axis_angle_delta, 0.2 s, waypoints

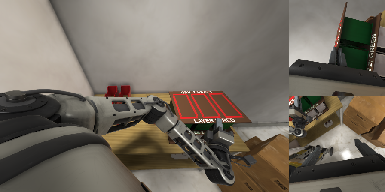R 267 -362 405, 37 14 -92, 36 -93 0, 110. L 504 -65 247, 99 16 0, 0 1 -100, 5. Base. Head 38 43. Camera 106 51 635, 58 45 -68, 62 -79 0

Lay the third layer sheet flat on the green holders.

right position: 0.0 0.0 0.0
left position: 0.0 0.0 -0.1; rotation: 0.47 -0.68 0.57 0.1; gripper: 1.7
base: 0.0 0.0 0.0
